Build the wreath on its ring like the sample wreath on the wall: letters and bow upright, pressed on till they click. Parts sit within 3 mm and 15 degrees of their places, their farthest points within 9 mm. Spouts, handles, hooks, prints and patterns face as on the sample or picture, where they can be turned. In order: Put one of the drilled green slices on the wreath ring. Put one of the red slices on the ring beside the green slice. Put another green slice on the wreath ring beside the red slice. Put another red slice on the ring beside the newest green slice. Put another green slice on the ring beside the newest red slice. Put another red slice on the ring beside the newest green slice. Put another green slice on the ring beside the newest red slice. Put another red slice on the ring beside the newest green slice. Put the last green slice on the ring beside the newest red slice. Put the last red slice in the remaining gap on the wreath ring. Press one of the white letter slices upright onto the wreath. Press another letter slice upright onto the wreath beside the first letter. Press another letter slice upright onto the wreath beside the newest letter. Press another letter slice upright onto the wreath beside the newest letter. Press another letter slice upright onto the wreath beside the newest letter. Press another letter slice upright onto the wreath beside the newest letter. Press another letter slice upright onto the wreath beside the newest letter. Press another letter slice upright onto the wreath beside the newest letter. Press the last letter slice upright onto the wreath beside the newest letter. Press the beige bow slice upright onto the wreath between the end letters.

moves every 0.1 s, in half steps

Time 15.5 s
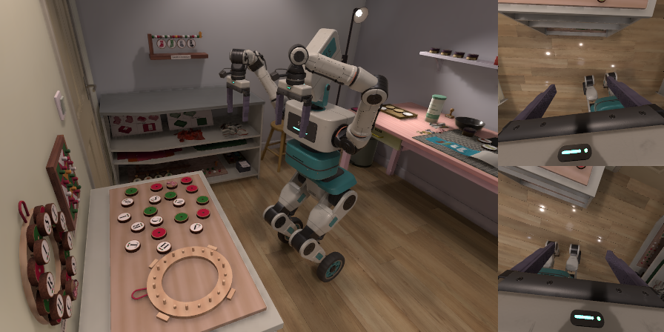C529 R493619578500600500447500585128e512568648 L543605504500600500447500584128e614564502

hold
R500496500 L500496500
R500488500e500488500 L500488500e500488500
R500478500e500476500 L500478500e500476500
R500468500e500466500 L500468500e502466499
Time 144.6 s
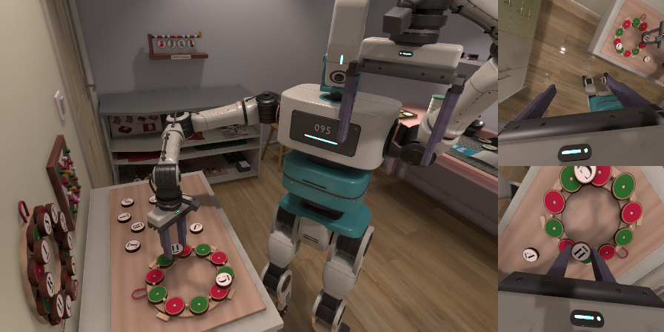C529 R451667408500600500450500413048e445595484 L559555362500600500419500558128e625514386

R542500451499438498500
R542500451497436499500
R542500451498436501500
R542500451498438501500
R542500453500438500500
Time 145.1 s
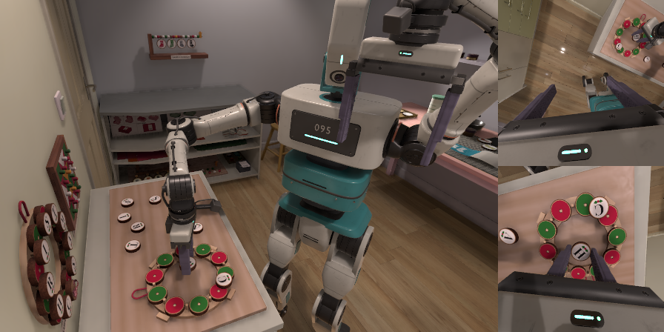C529 R462667396500600500502500400048e449596470 L559554362500600500419500558128e625513386

R542500453500438500500
R542500453500438500500
R542502451498436501500e524490446
R542502451498436501500e526492449
R536504458498438501500
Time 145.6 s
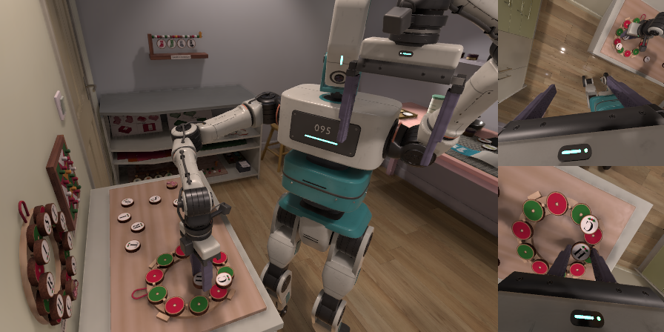C529 R475668382500600500563500422048e456595456 L559555362500600500419500558128e625514386

R530508465500440500500
R523512472500448500500
R518516481499458498500
R510518489497474499500
R505518496498488501500
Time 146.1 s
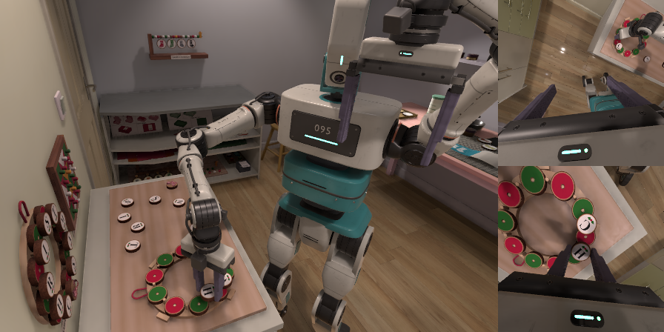C529 R479671376500600500587500451048e461596449 L559554362500600500419500558128e625514386

R502516499500496500500
R500510500
R500504500
R500502500500500500500
R500500500
hold
R500500500
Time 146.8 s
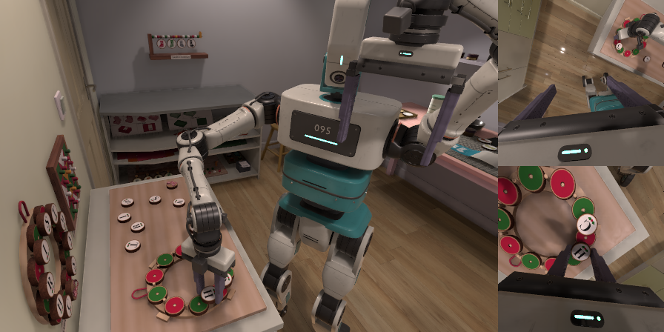C529 R479674376500600500588500452048e461598449 L559555362500600500419500558128e625514386

R500506500
R500512500
R501516502
R500518504
R500518504
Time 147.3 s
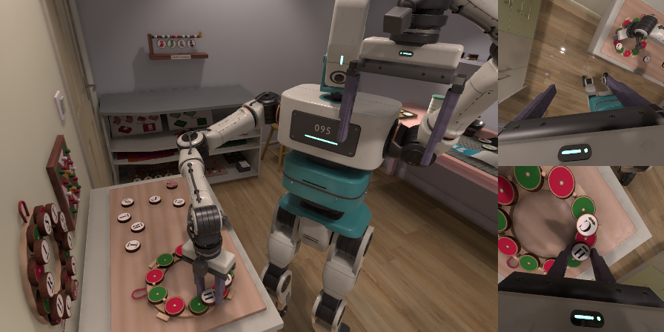C529 R480676376500600499588500452048e461599449 L559554362500600500419500558128e625514386

R498524505
hold
hold
hold
R499514503
R500504500503500501510
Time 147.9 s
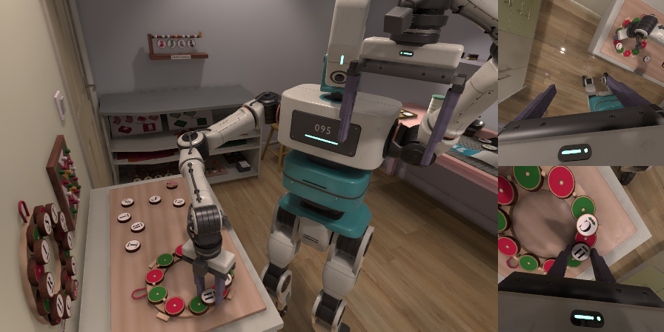C529 R480676376500600499588500452048e461599449 L559555362500600500419500558128e625514386

R500502500502500499509
hold
hold
R500496500
R500480500
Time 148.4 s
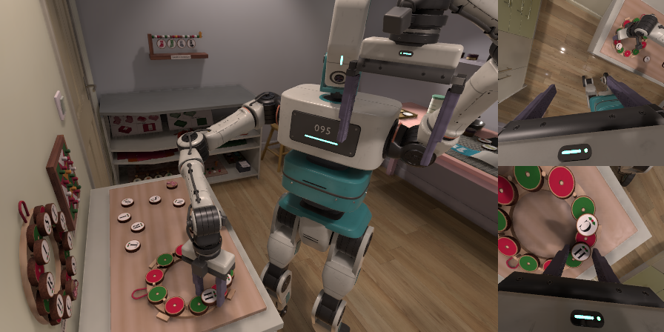C529 R480675376500600500588500452057e461599449 L559554362500600500419500558128e625514386

R499466503
R487464515501508502500e484476514
R471470528501520502500
R453480547502528499500
R438488563502530499500
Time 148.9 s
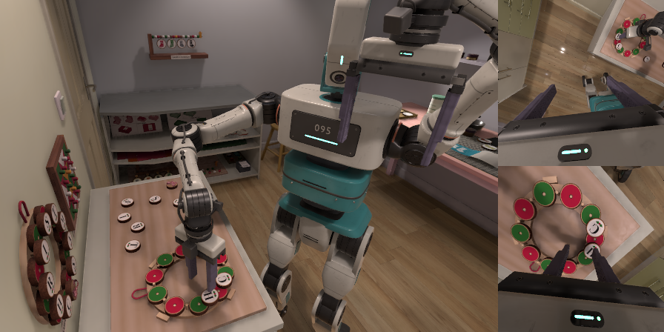C529 R472668384500600500579500439057e456595455 L559555362500600500419500558128e625514386

R428496574500532500500
R423498578500534500500
R420500581500534500500e466490587
R420502581502532499500
R422500581502532499500
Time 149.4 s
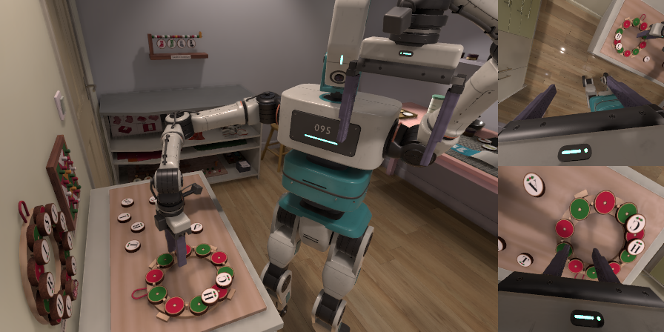C529 R451667406500600500557500418057e446593478 L559554362500600500419500558128e625514386

R422500581502532499500
R422500581500532500500
R421500579500532500500
R421500579500532500500
R419502580503532501500e502484563
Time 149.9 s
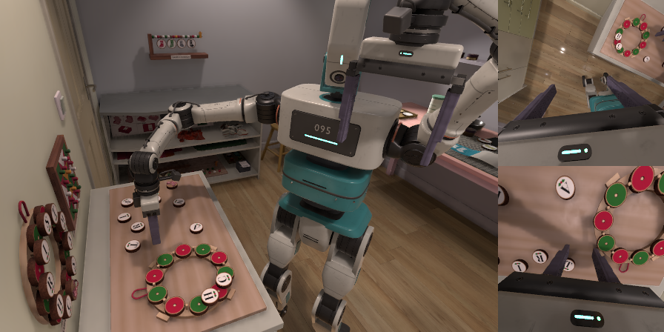C529 R429667428500600500529500404057e444591499 L559554362500600500419500558128e625514386

R420504581503532501500
R423506578500532500500
R431512570500534500500
R441518559501532502500
R455526546501526502500
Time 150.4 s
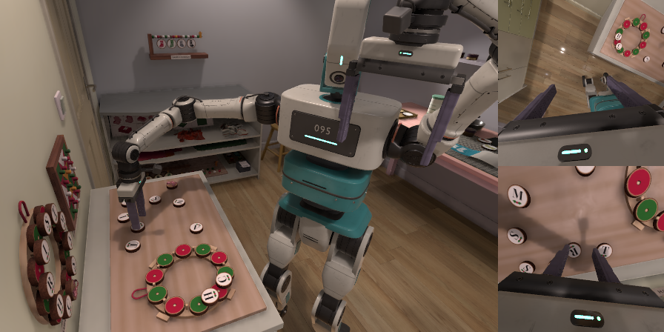C529 R410670447500600500499500400057e445590511 L559554362500600500419500558128e625514386

R468530532500522500500
R482526519500514500500
R492520508501506502500
R497510503
hold
